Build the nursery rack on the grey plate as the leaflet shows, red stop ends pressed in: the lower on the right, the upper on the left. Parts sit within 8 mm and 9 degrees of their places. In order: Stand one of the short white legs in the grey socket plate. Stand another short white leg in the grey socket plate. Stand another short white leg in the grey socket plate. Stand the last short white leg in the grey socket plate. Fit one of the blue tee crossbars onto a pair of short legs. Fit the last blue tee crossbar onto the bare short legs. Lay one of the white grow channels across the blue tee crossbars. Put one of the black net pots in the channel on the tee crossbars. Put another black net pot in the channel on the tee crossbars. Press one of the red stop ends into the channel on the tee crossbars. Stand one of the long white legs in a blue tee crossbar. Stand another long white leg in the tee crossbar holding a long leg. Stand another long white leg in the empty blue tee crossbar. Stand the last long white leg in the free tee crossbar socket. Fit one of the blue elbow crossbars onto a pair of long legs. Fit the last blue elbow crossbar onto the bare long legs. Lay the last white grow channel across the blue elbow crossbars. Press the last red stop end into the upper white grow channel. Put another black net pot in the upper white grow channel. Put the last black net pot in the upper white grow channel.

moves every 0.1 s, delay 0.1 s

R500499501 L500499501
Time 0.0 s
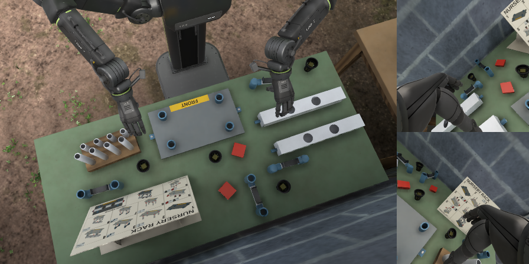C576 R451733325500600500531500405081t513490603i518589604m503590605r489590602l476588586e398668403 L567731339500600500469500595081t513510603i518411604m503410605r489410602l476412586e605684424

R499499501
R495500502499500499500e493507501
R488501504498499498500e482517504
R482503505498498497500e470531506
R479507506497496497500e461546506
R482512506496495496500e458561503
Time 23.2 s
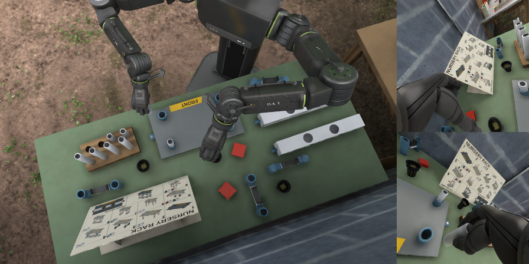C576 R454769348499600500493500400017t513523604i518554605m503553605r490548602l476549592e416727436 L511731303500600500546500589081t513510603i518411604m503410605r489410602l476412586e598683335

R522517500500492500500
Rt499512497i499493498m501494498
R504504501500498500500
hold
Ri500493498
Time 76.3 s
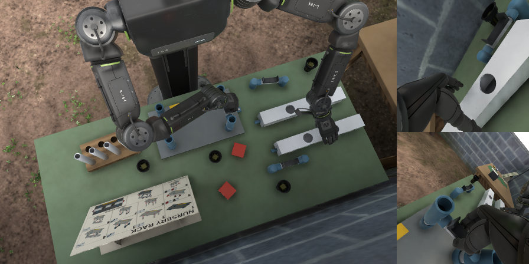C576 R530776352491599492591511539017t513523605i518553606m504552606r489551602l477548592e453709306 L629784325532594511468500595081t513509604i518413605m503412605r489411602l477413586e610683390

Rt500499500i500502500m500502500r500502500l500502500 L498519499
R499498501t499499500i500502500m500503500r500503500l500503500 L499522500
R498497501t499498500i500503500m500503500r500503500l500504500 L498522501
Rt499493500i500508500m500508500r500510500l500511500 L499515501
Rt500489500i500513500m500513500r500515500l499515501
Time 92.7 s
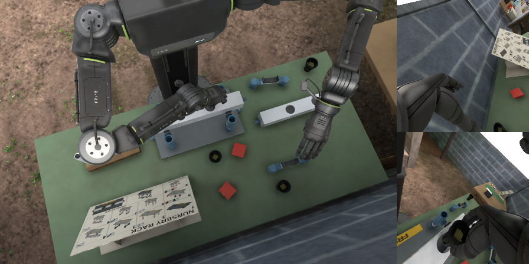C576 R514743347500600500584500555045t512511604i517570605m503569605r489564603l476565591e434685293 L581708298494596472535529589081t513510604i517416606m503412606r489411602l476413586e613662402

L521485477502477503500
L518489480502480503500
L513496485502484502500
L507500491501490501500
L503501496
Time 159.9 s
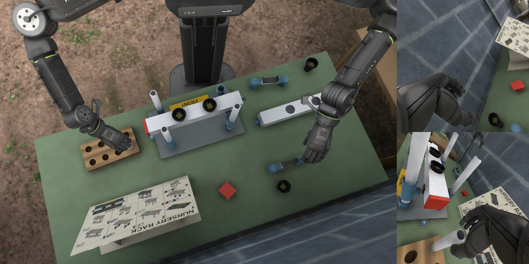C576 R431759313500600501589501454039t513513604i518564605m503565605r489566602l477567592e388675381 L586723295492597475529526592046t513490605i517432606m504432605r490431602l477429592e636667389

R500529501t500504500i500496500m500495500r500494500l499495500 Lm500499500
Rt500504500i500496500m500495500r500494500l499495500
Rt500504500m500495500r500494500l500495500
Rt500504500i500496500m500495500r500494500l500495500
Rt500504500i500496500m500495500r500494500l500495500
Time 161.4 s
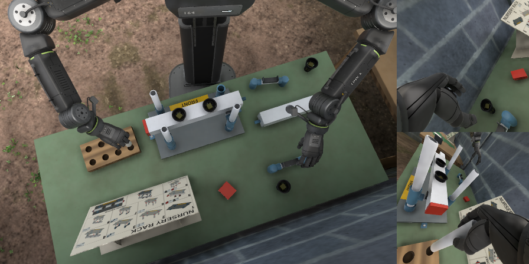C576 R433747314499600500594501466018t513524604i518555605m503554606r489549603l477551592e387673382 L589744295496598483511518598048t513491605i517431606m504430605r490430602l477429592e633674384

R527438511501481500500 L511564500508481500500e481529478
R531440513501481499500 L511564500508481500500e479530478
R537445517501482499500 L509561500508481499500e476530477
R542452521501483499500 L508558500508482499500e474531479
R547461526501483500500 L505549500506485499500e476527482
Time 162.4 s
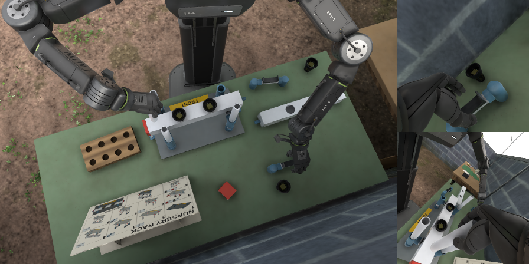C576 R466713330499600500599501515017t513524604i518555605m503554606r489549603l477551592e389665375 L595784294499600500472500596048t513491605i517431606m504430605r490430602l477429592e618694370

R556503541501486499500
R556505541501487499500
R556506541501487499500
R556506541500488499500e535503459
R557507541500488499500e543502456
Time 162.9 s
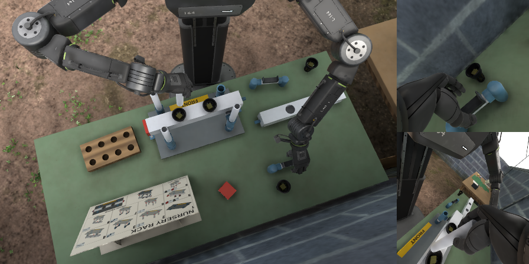C576 R489715346498600501594501533017t513524604i518555605m503554606r489549603l477551592e397666362 L595784294499600500471500596048t513491605i517431606m504430605r490430602l477429592e618694370

R557508540500489499500t500517494i499489496m501491496e549502456
R558512538500490499500e554506457
R558515536500490498500e561508460
R555520532500491498500
R550525527501492499500
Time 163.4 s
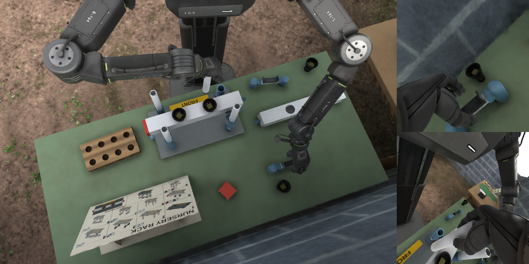C576 R513720361499600500588501547017t513524604i518554605m503553605r489549603l477551592e418667344 L595784294499600500472500596048t513491605i517431606m504430605r490430602l477429592e618694370

R538527521500494499500
R524527514500495499500
R511520508
R503512504
hold
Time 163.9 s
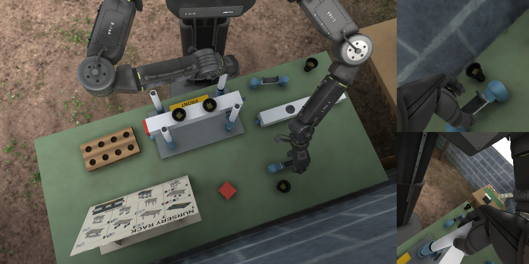C576 R525730367499600500584501554017t512524604i518554605m503553605r489549603l477551592e436674337 L595784294499600500471500596048t513491605i517431606m504430605r490430602l477429592e618695370

R500501502
hold
hold
hold
hold
R498499501 L498498501
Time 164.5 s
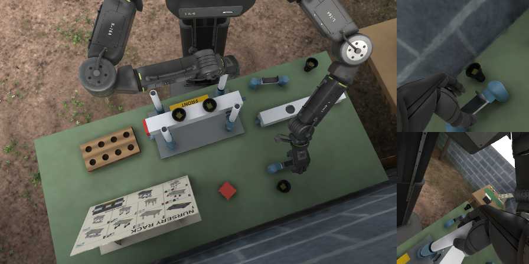C576 R526730368500600500584500554017t512524604i518554605m503553605r489549603l477551592e436675337 L595784294499600500472500596048t513491605i517431606m504430605r490430602l477429592e618695370

hold
L498498501
R498500501
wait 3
R498502503500500498500
R497504504500500497500
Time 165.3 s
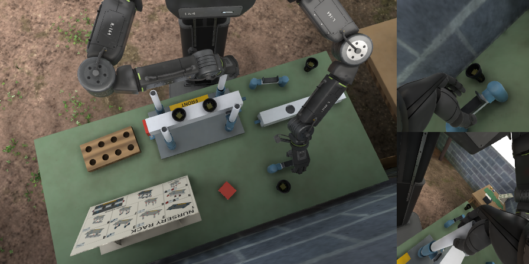C576 R525730367500600500584500554017t512524604i518554605m503553605r489549603l477551592e436675337 L594784294499600500471500596048t513491605i517431606m504430605r490430602l477429592e618695370

R497507503500500497500
R497509502
R498511501
R499511501
hold
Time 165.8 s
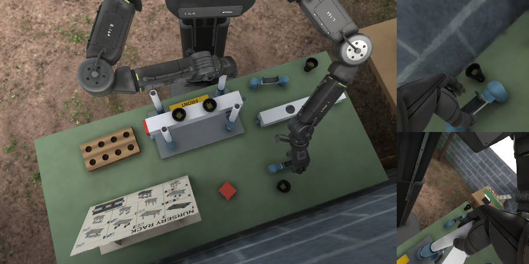C576 R524733368503600500584498554017t512524604i518554605m503553605r489549603l477551592e434677338 L594784294499600500472500596048t513491605i517431606m504430605r490430602l477429592e618695370

R499504502
hold
hold
R499499501
Rt502518495
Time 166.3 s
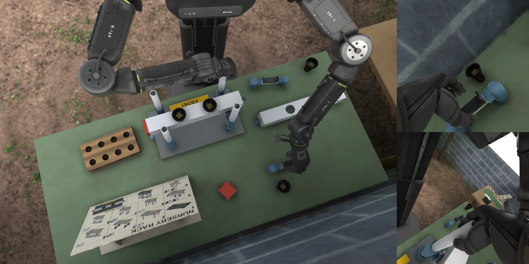C576 R525736368503600500584498554017t512524604i518554605m503553605r489549603l477551592e434679338 L594784294499600500472500596048t513491605i517431606m504430605r490430602l477429592e618695370

hold
hold
R499503501
R499508501
R499513501
R499515502
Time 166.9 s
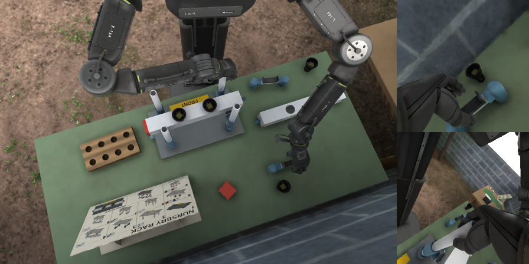C576 R525737368503600500584498554018t513524604i518554605m503553605r489549603l477551592e434679338 L594784294499600500472500596048t513491605i517431606m504430605r490430602l477429592e618695370

R499512502
hold
hold
hold
Rt502517495i499491497m500493497 L499506501
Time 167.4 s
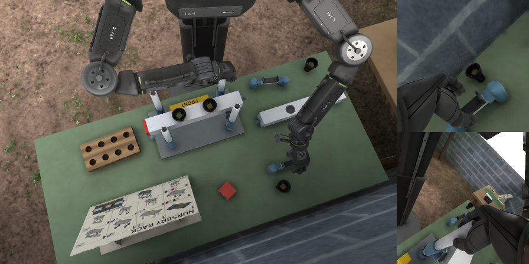C576 R525741368503600500584498554018t513523604i518554605m503553605r489549603l477551592e434682339 L594784294499600500472500596048t513491605i517431606m504430605r490430602l477429592e618695370

R499499501t501508498i500496499m500497499 L499512501499500499500
R499498501t500499500i500501500m500501500 L499515501
R499497501r500501500l500501500 L500515501
Rt500498500i500501500m500502500r500502500l500502500 L500514501
Rt500498500i500502500m500502500r500503500l500503500 L499513501
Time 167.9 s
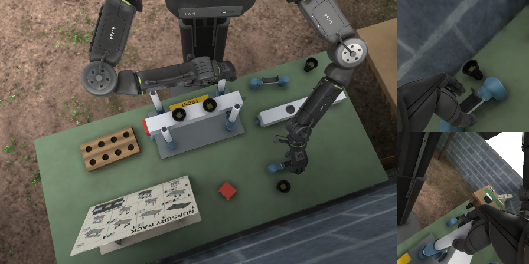C576 R524740368503600500584498554021t513522605i518556605m503555606r489549603l477551592e434682339 L594789294500600499472500596048t513491605i517431606m504430605r490430602l477429592e616698370

R499498501t500496500i500504500m500504500r500505500l500505500 L499509502
Rt500492500i500510500m500510500r500513500l500512500
Rt500487500i500514500m500514500r500517500l499518500 L499501501
Rm500512500l500514500
Rr500511499l501508500
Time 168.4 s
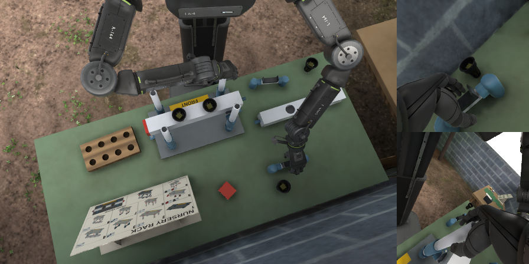C576 R524740368503600500584498554043t513512605i518568605m503567606r489564603l476567592e434682339 L594792294500600499471501596048t513491605i517431606m504430605r490430602l477429592e614700369

Rl501503500
Rl500503500 Lm500501500
R500495501 Lt500494500i500506500m500506500r500506500l500505500
R500486501 L499500501t500489500i500512500m500512500r500512500l500511500
R499471501499501500500e497480497 Lt500488500i500512500m500512500r500512500l500511500
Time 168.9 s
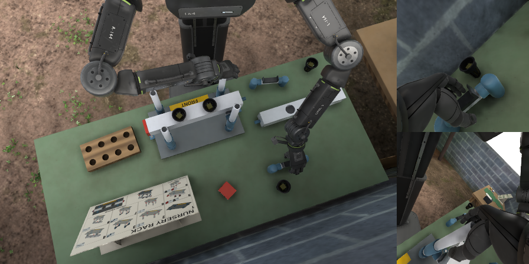C576 R525739368503600500584498554052t513507605i518571605m503571606r489572602l477574592e434681339 L594792294500600499472501596043t513489605i517434606m504434605r490433602l477431592e614700369

R499456501499502500500e496470496 Lt500489500i500513500m500512500r500512500l500510500
R495446499500507499500 Lt500489500i500507500m500511500r500511500l500511500
R491443495500513498500 Lt500490500i500507500m500505500r500505500l500505500
R484445489500519497500 L498493501500501500500t500499499i500503499m500500499r500501500l500506500
R476448483500522497500 L497484502500502500500t501490496i500507497m500502498r500502499l500505500
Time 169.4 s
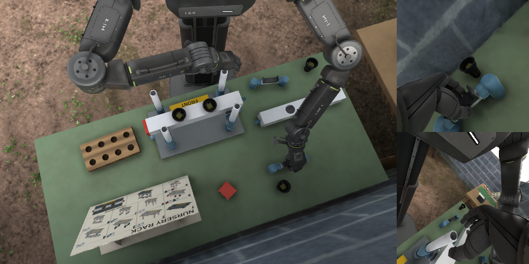C576 R523720367504600499589497546052t513507605i518571605m503571606r489572602l477574592e431671338 L594792294500600499472501596018t513478606i517447606m503447606r489447603l477446592e614700369

R469452477500524497500 L489472504500506500500t502482493i500511496m500505498r500503499
R464457473500524496500 L477463508500511500500t502476492i500513496m500506498r500504499
R462461470500524496500 L465456512500515500500t501478492l501502499e515475501
R460465467500524497500 L456453515500518500500t500478492i499514495l501502499
R459469464499524497500 L451451516500520500500m500505498
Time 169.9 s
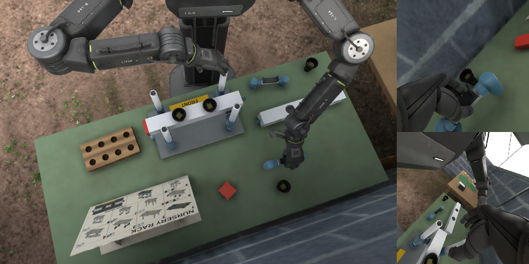C576 R510701356509600497599492513052t513507605i518571605m503571606r489572602l477574592e412661349 L587780297500600499484501599016t514476604i518447606m503448605r489449602l477451592e619694371

R459472462499524497500e461491541 L450451516501522500500i499515495l500501500
R459475461499524497500 L449451517501522500500
R459477460499524497500 L447451517500522500500
R459480458499524497500 L446453518500522500500e498479489
R459483457499524497500 L444455518500522501500e494480485
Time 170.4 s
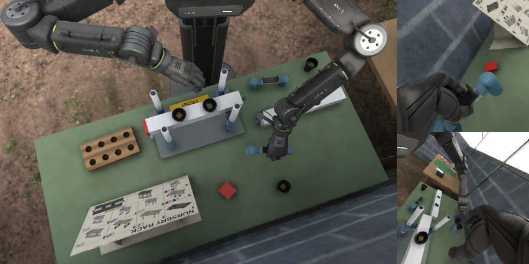C576 R493690339512599493597487479052t513507605i518571605m503571606r489572602l477574592e395657365 L566760303501600499514501599016t514476604i518447606m503448605r489449602l477451592e623684370

R459485456499524497500 L442459518501522501500t498479492r501503499l501502499e490481481
R460487456499524498500 L440462519501522500500e485485478
R459489455498525498500 L438465520500522500500e482486476
R459490455498525497500 L437468520500522500500r500502499l501500500e476488473
R459492456498525497500 L436472521500522500500e472488471
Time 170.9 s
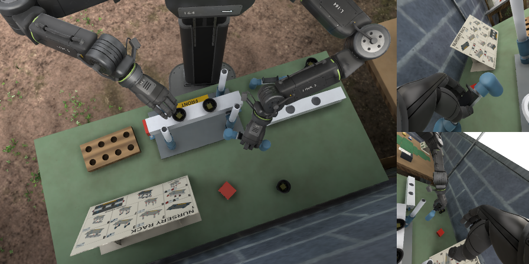C576 R476685320512598487583483447052t513507605i518571605m503571606r489572602l477574592e389658376 L541744311501600499544500590016t514477604i518448606m503449605r490449602l477451592e618677363

R459493456498524497500 L435473521500523500500e468488470
R458495456498524497500 L436474521500522500500e464488470
R458496456498524497500 L436473521500522501500e461486471
R459498458498524497500 L436473520501522501500
R461500460498523497500 L436472520501522501500
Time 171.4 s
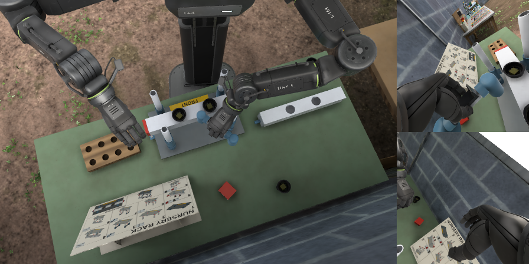C576 R458682301512597481559478422052t513507605i518571605m503571606r489572602l477574592e387659380 L514733319501600499570500571016t513477604i518448606m503448605r489449602l477450592e605672351

R467503467498519498500 L436472519500522500500
R476507475498515499500 L437472520500522500500
R486508485498510499500 L437471519500522500500e448481482
Re501500498 L438470519500522501500e446481486
R499502499 L442472518500521501500e449484490
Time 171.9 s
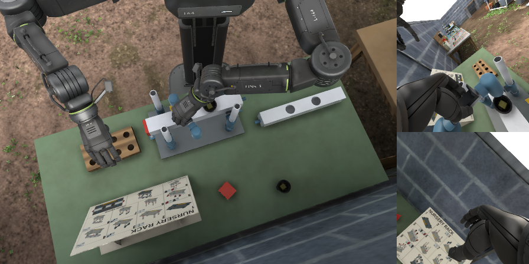C576 R446684289511597477538475411052t513507605i518571605m503571606r489572602l477574592e388660379 L487721327501600500589499545016t513477604i518448606m503448605r489449602l477450592e584665341

L448476517500519501500e453489494
Re501499499 L459486514500515501500e462496496
L472496510500511501500
L485502506
L494504503
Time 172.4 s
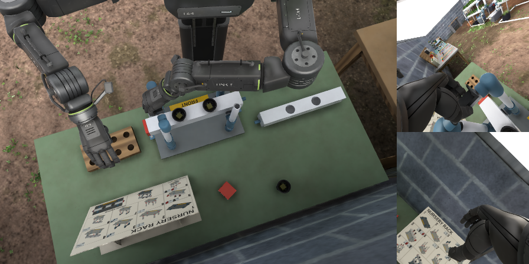C576 R446684289510597476537474411052t513507605i518571605m503571606r489572602l477574592e388659379 L468715332501600500597499523016t513477604i518448606m503448605r489449602l477450592e566660338

hold
Lt498478493m501505498l500501500
hold
hold
hold
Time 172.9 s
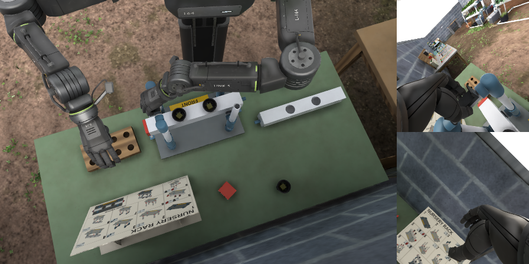C576 R446685289510597476537474411052t513507605i518571605m503571606r489572602l477574592e388659379 L467716332500600500598500522016t513477605i518449606m504448605r489449602l477450592e564662338

hold
R503499501 L503499502
R504499501 L504500502
hold
hold
L501499501
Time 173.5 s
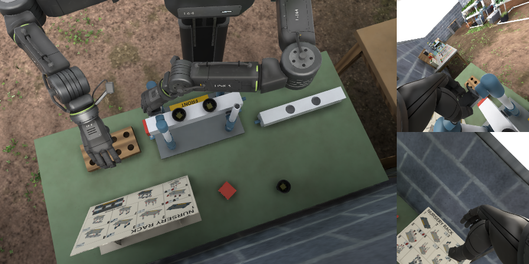C576 R446685288510597476537474411052t513507605i518571605m503571606r489572602l477574592e388659379 L468716333500600500598500522016t513477605i518449606m504449605r489449602l477450592e565662338

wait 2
L501501501500498501500
L500503501500496502500
L500506501500496502500
L501508501
L501510501
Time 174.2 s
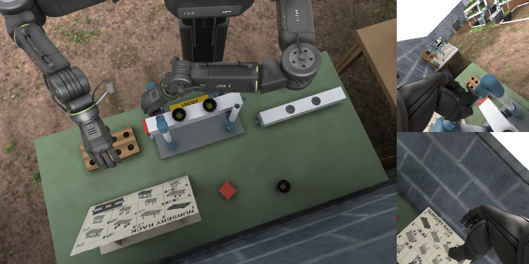C576 R447685288510597476537474411052t513507605i518571605m503571606r489572602l477574592e388659379 L467717332499600500597501525016t512477605i518449606m504449605r489449602l477450592e565663338

L501510501
L501507501
Lt500477492i499513495l501502499
hold
hold
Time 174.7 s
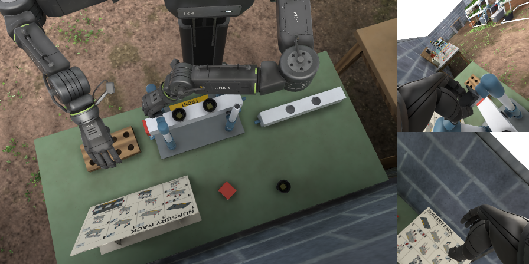C576 R447685288510597476537474411052t513507605i518571605m503571606r489572602l477574592e388659379 L467720332498600500597502526016t513477605i518449606m504449605r489449602l477450592e565665338

hold
L501504502r500502500l500501500
L501509502
L501514502
L501514501
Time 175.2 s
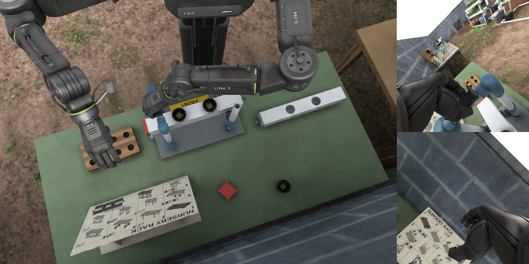C576 R447685289510597476537474411052t513507605i518571605m503571606r489572602l477574592e388659379 L467722332498600500597501526016t513477605i517449606m504449605r489449602l477450592e565666338

L501510501r501503499
hold
hold
hold
hold
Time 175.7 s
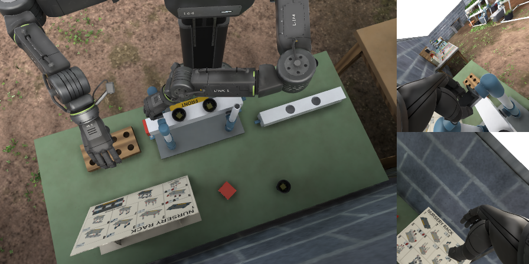C576 R447685289510597476537474411052t513507605i518571605m503571606r489572602l477574592e388659379 L467726332498600500597502526016t513477605i517449606m504449605r490449602l477450592e564668338

Lt500488497i500507498m500502499r500501500
L501498501t500499500i500501500m500501500r499500500l499500500
L501497501t500501500i500499500m500499500r500499500l500499500
L501495501t500501500i500498500m500498500r500498500l500498500
L501488502t500501500i500498500m500497500r501497500l501497500
L502480501499499500500t500502500i500497500m500497500r500497500l500496500e501485499
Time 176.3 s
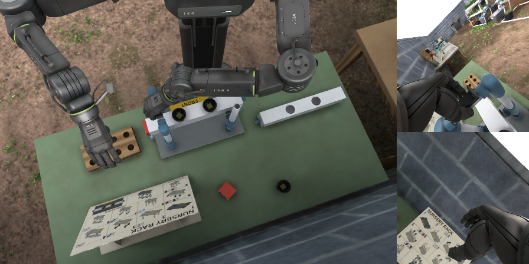C576 R447685288510597476537474411052t513507605i518571605m503571606r489572602l477574592e388659379 L467725332498600500597502526021t513480605i518447606m504447605r490447602l477448592e564668338

L505470500498495500500t500507499i500491499m500492500r500490500l499488500
L510465497497491501500t500511499i500486499m500487500r500489500l498484500
L519469492497487501500i500487499m500487500r500488500l499485500
L529478486496486502500r500491500l501491499
L539491479495484502500
